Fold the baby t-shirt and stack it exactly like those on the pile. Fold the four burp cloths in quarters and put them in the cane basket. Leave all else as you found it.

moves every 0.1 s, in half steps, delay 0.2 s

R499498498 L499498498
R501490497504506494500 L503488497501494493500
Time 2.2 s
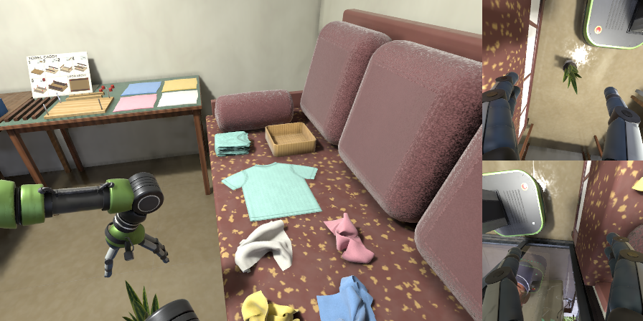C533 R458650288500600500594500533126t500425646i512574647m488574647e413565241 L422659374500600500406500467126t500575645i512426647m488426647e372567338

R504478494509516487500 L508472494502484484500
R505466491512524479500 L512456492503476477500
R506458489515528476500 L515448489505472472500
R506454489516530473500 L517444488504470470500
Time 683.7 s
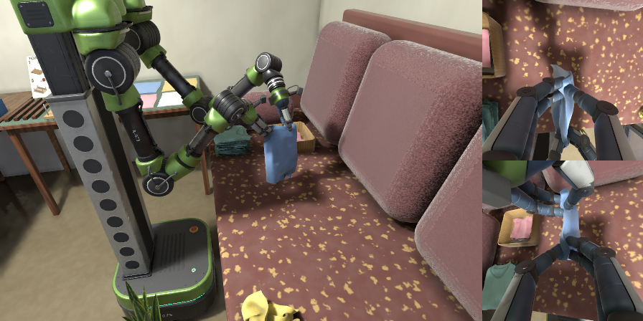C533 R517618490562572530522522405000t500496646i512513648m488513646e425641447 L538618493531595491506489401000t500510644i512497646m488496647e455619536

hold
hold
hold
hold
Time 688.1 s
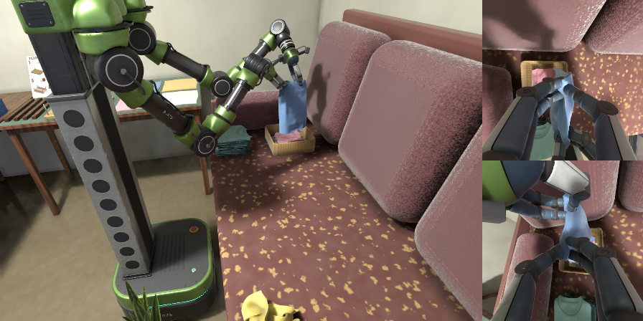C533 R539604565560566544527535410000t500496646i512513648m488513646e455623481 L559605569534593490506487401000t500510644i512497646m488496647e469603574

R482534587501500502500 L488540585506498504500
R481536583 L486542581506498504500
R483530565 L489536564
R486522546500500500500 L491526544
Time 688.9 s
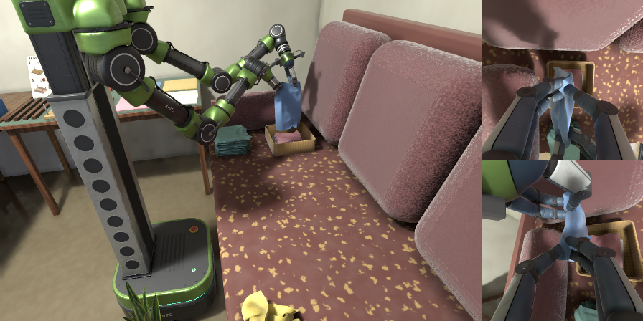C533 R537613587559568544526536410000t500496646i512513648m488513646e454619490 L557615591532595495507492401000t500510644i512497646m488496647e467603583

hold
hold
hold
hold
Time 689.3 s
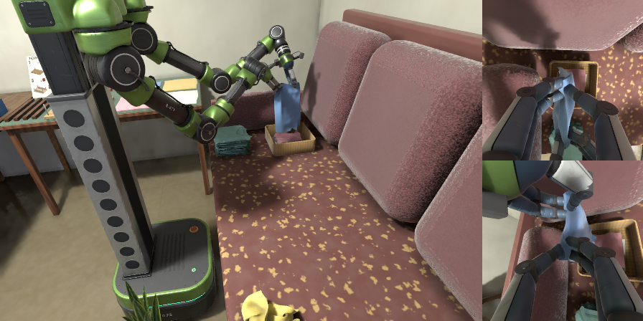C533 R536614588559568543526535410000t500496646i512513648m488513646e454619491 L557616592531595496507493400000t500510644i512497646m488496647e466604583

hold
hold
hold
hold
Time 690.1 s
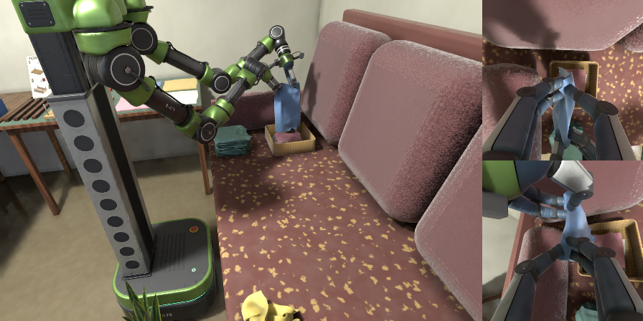C533 R536614588559568543526535410000t500496646i512513648m488513646e454618491 L557616592531595496507493400000t500510644i512497646m488496647e466604583

hold
hold
hold
R491502515 L497508512
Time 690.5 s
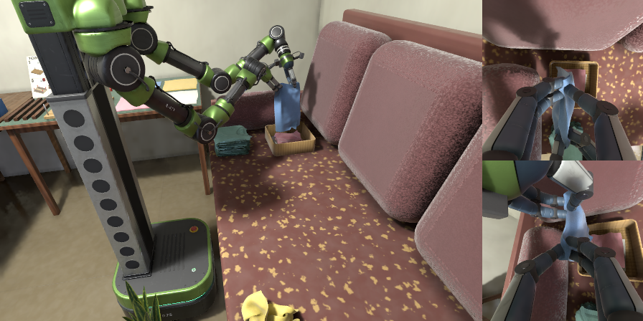C533 R536614588559568543526535410000t500496646i512513648m488513646e454618491 L557616592531595496507493400000t500510644i512497646m488496647e466604583

R489508525 L495514522
R490514518 L494520516501500502500
R492518501 L497524499
R495520485497502499500 L501526482501500502500
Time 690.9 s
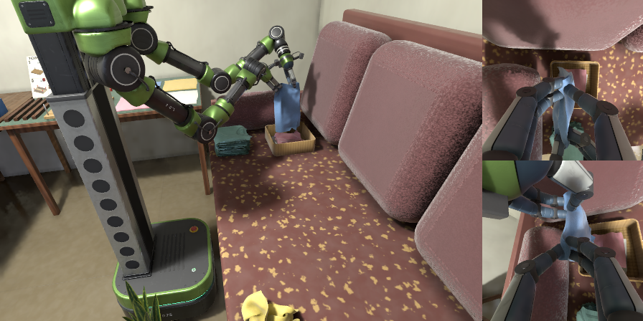C533 R536615590559568543526535410000t500496646i512513648m488513646e454618492 L556617594531595496507493400000t500510644i512497646m488496647e466604584

R498522477 L504526474501500502500
R499520474 L505526472
R498522472498500501500 L504526470501500502500
R498522470496500502500 L503526468502500504500
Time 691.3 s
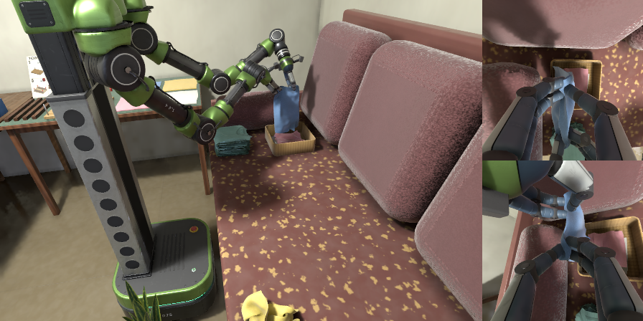C533 R536619588559568542525534409000t500496646i512513648m488513646e453620490 L556621592530595496507494400000t500510644i512497646m488496647e465605582

R499520470 L505526467
R501520469496502500500 L504526465
R500522467496502500500 L505526467501498502500
R499524468494502501500 L504528465503498503500
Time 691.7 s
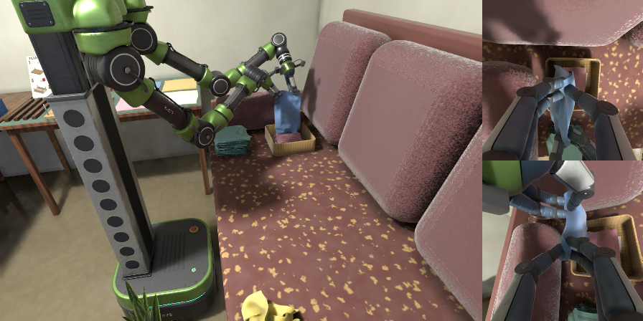C533 R537623584559570541525533409000t500496646i512513648m488513646e452622487 L557625587528596496507494400000t500510644i512497646m488496647e465607579

R501526469 L504532465
R501530469496502502500 L504534465503500503500
R500532467496502502500 L505536467
R500530467495502502500 L506534464503500503500
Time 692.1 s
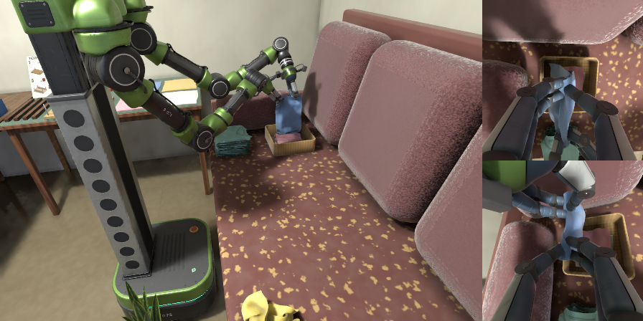C533 R537627579559571539524530408000t500496646i512513648m488513646e451624484 L558628583527596498507495400000t500510644i512497646m488496647e465608577

R500530467 L504534465
R501532469495500502500 L504534465503498503500
R501532469 L504536465503498503500
R501530469496500502500 L506536464503498503500
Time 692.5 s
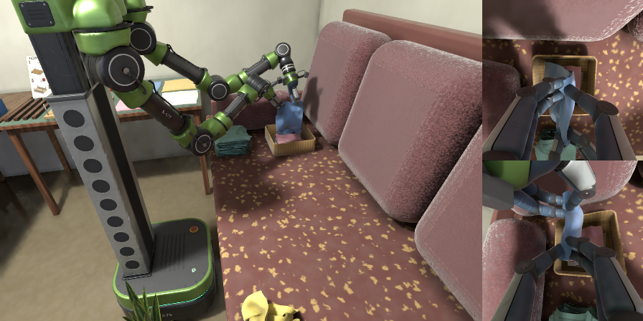C533 R538633573558573536523528407000t500496646i512513648m488513646e450626481 L559635577526597499507497400000t500510644i512497646m488496647e464610573

R500532467496502502500 L506534464503500503500
R500532467495502502500 L504534465503500503500
R502530466 L505534467503500503500
R503530468495502502500 L505534467
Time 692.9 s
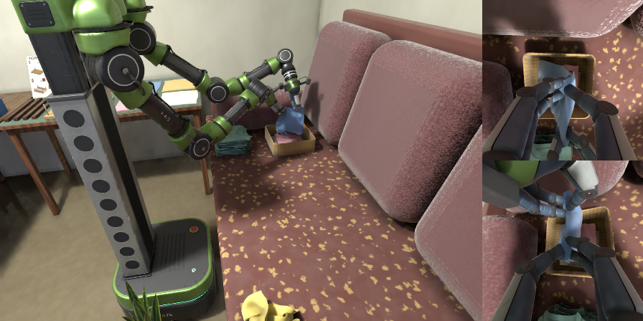C533 R539638569557574535523527406000t500496646i512513648m488513646e449627478 L560640572524597501508499400000t500510644i512497646m488496647e464611570

R501530469 L505532467503500503500
R499522478 L502522475
R497510488497500499500 L500512485
L499504494
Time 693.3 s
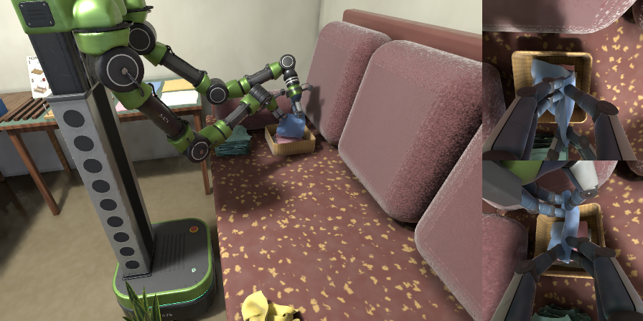C533 R540644563557576532521524405000t500496645i512513648m488513646e448629475 L561646567522598503508501400000t500510644i512497646m488496647e464611567

hold
hold
hold
R496510511499500503500 L498510510
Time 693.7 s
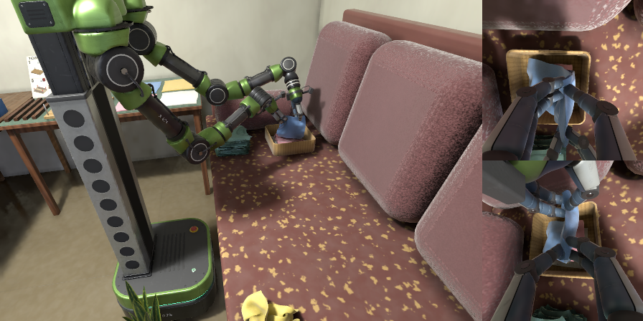C533 R540645562557576531521523405000t500496645i512513648m488513646e447629475 L561647565521598503508501400000t500510644i512497646m488496647e464611567

R495522522497500503500 L498522521503498501500
R494532531495500504500 L496532530503498503500
R494534536495502504500 L498536534504500505500
R493536538495502504500 L498536534504500505500
R492538536495502504500 L497536532504500505500
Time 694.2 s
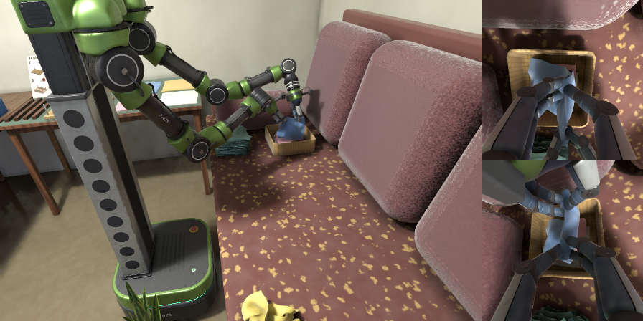C533 R540649565555578530521522405000t500496645i512512648m488513646e449628477 L561650569520598504509503400000t500510644i512497646m488496647e464611568

R493538534495500504500 L496538530
R494540531495500504500 L498538529503500503500
R496542530495500504500 L499540527504500505500
R496542530 L499538527504500505500
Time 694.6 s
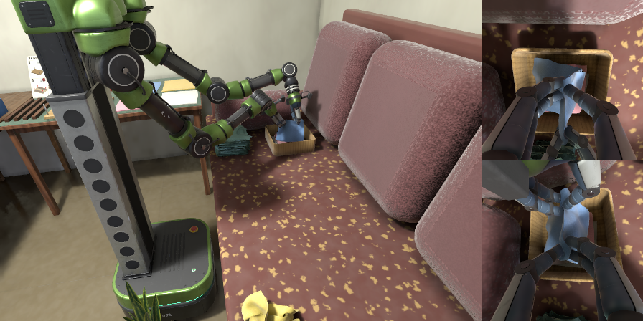C533 R540655571553580528520520404000t500496645i512512648m488513646e450626481 L560657574518598506508505400000t500510644i512497646m488496647e465610570

R495542528495500502500 L498540525504498505500
R495540528495500502500 L498540525
R495538524497500503500 L498538521503500503500
R497538517 L498536516503500503500
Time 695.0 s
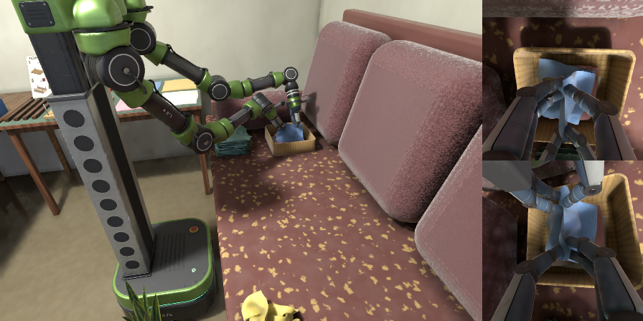C533 R540662576552582525519518403000t500496645i512512648m488513646e452623485 L560664579515599508509507401000t500510644i512497646m488496647e466608572

R499538512499500503500 L499534512503500503500
R500536509499500503500 L500532509503500503500
R499526507 L499522507
Rt500524486i500477489m500481492
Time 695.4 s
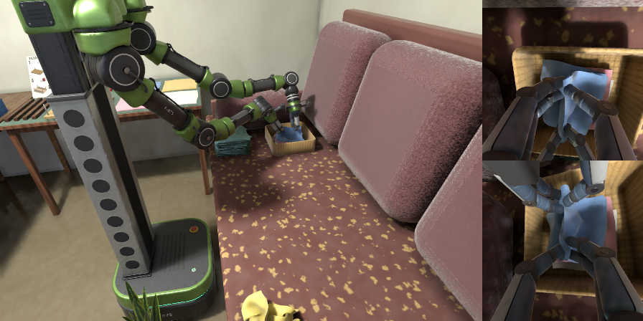C533 R540669579550583524519517403000t500496645i512512648m488513646e454621487 L560670582513599510509509401000t500510644i512497646m488496647e468606573

Rt500518490i500481492m500486494
Rt500513493i500486494m500490496
hold
hold
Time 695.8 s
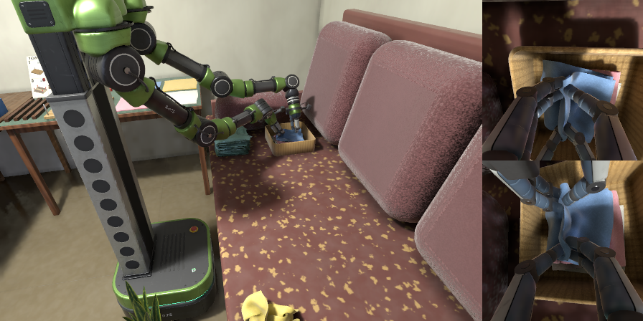C533 R540672580549584524519517403000t500496646i512512648m488513647e454620488 L561672583512599510508509401000t500510644i512497646m488496647e469605573

hold
hold
R498498496 L498498495
hold
hold
R498496496
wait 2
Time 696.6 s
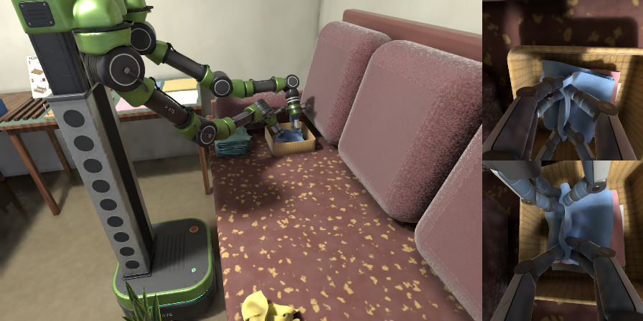C533 R540672579549584524519517403000t500496646i512512648m488513647e454620488 L561672583512599510508509401000t500510644i512497646m488496647e469605573

hold
R498474495505500498500 L496472495499500498500
R497448493508500494500 L495448494500500496500
R495428489510498493500 L494428492499500492500
R495420489512498492500 L495422489499500492500
R494420487512498492500 L495422489499500492500
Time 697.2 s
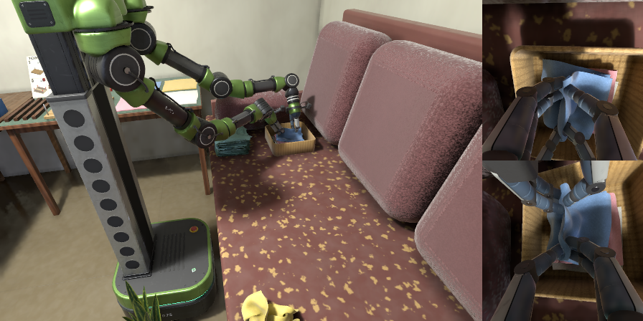C533 R540667579551582526519519404000t500496646i512512648m488513647e452622486 L560668582514599510509509401000t500510644i512497646m488496647e467607572

R495420489512498492500 L495422489499500492500
R495420489512498492500 L495422489499500492500
R494418492512498492500 L494422492499500492500
R492416497515496493500 L495420498499500492500
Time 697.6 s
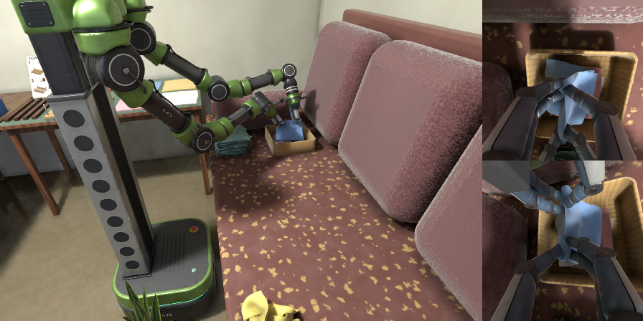C533 R539655577554578532521525405000t500496646i512512648m488513647e450625483 L560656581518598509509508401000t500510644i512497646m488496647e464610572

R491416504515496493500 L494420505500500491500
R492416510517496494500 L492418512503500492500
R492416512518496496500t500515493i500484494m500489496 L494418516503500492500
R492416512520494495500t500517491i500482493m500487495 L494418516505500491500
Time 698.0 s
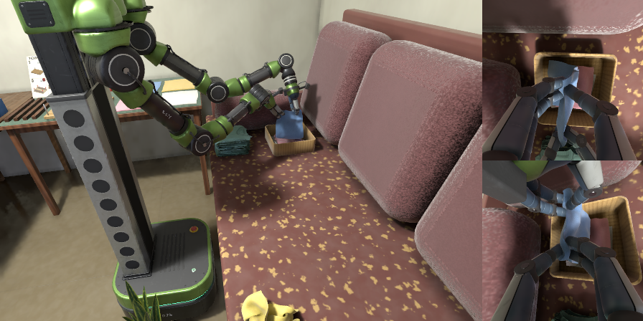C533 R539641578556573539524531408000t500496646i512513648m488513647e450625482 L559643581523597509509507401000t500510644i512497646m488496647e464611572

R491416513520494495500t500520489i500480491m500485494 L494418516504500489500
R491416513520494495500t500522487i500478490m500483493 L492416517504500489500
R491416513518496496500t500524485i500476488m500481491 L492418517502500490500
R490424518517496494500t500526483i500474487m500480490 L494428520503500492500
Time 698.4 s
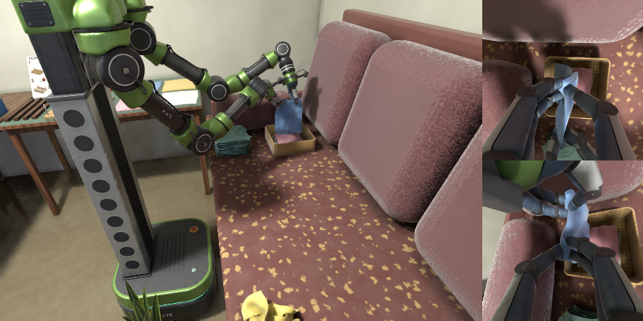C533 R538628580556567548527540412000t500496646i512513648m488513647e451625482 L558630583528596511509508401000t500510644i512497646m488496647e465609574

R491436524515496495500 L494440525504500494500
R489444529515496493500m500480491 L494448529504500494500
R489450529513496494500 L493452532504500494500
R489464529511498495500 L494468531
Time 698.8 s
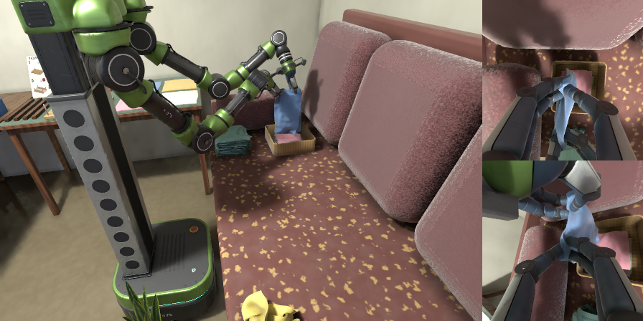C533 R537617584556562555530547417000t500496646i512513648m488512646e452623484 L557618587531594512510510401000t500510644i512497646m488496647e466607576

R491480528 L495484528503500497500
R490492526506498499500 L495496528
R490498526 L495502528501500497500
R490500526504498500500 L497504528500500496500
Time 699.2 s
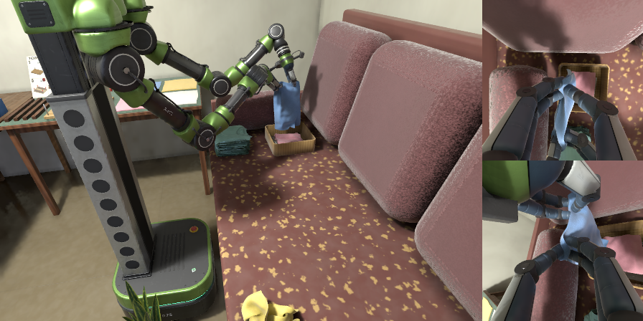C533 R536612589557558559532550420000t500496646i512513648m488512646e453622486 L556614592533593513510511401000t500510644i512497646m488496647e466606579

R492500526504498500500 L496504526
R492500517
hold
L501500502
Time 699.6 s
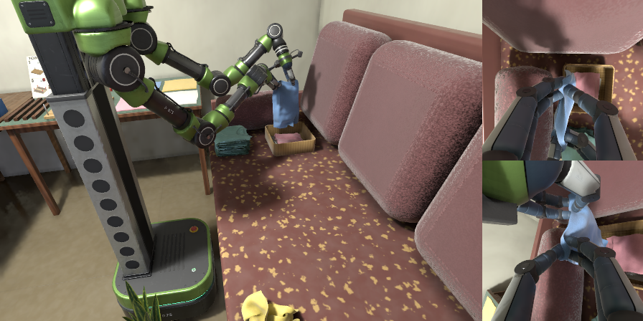C533 R535613594556557560532552421000t500496646i512513648m488512646e453621488 L555614597535593514510511401000t500510644i512497646m488496647e465606581

hold
hold
hold
hold
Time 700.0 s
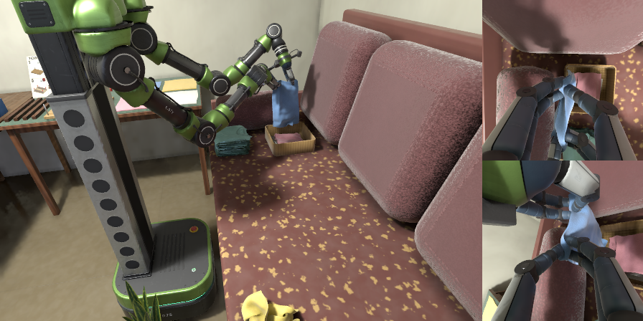C533 R535613594556556561532553421000t500496646i512513648m488512646e453621488 L555614598535593514510511401000t500510644i512497646m488496647e465606581

hold
hold
hold
hold
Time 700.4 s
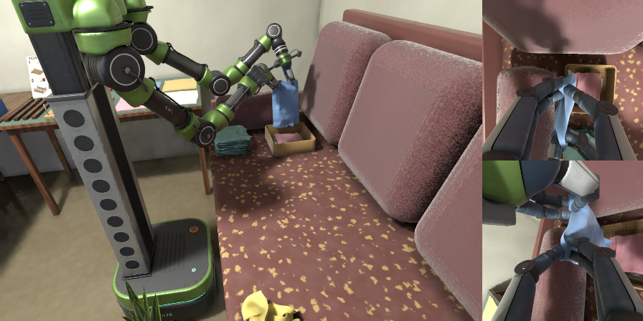C533 R535613594556556561532553421000t500496646i512513648m488512646e453621488 L555614598535593514510511401000t500510644i512497646m488496647e465606581

hold
R497514497 L501520497500500500500
R497532488 L503536488501500502500
R503540453496502500500 L509544452497500503500
